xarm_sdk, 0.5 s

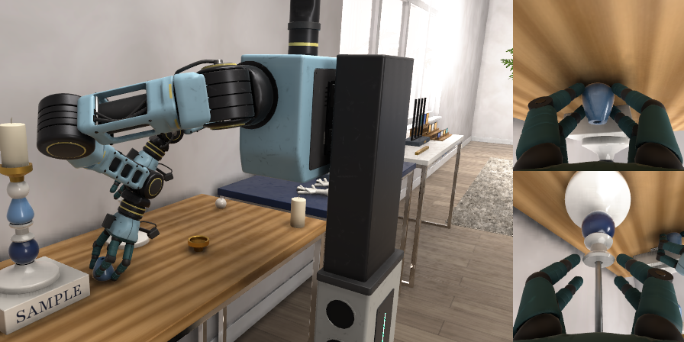R 565 54 137, 31 54 -79, -87 50 0, 48, tips 19 -32 131, 19 32 131, -19 32 131, -19 -32 131. L 423 227 24, 16 44 -88, -94 34 0, 35, tips 19 25 131, 19 -26 131, -19 -22 131, -19 20 131. Base. Camera -385 826 485, 54 -81 -23, -83 -56 3
right.set_servo_cartesian([565.3, 54.1, 137.2, 179.8, 38.2, -120.1])
right.set_gripper_position(369)
right.move_thumb(18.8, -32.2, 130.9)
right.move_index(18.6, 32.5, 130.9)
right.move_middle(-18.6, 31.6, 131.2)
right.move_ring(-18.6, -31.6, 131.2)
left.set_servo_cartesian([423.1, 227.5, 24.2, -179.9, 27.9, -109.9])
left.set_gripper_position(268)
left.move_thumb(18.7, 25.2, 131.0)
left.move_index(18.6, -26.3, 130.6)
left.move_middle(-18.6, -22.4, 131.2)
left.move_ring(-18.6, 20.2, 131.4)
base.move(0.0, 0.0, 0.0)

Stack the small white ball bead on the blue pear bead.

right.set_servo_cartesian([543.3, 13.0, 148.8, 179.8, 38.2, -120.1])
right.set_gripper_position(366)
right.move_thumb(18.8, -32.6, 130.9)
right.move_index(18.6, 32.1, 130.9)
right.move_middle(-18.6, 31.7, 131.3)
right.move_ring(-18.6, -31.7, 131.4)
left.set_servo_cartesian([424.9, 226.7, 61.9, -180.0, 27.8, -110.5])
left.set_gripper_position(128)
left.move_thumb(18.7, 17.2, 129.0)
left.move_index(18.6, -14.2, 128.7)
left.move_middle(-18.6, -11.4, 128.0)
left.move_ring(-18.6, 10.2, 127.4)
base.move(-0.2, 0.1, 0.0)
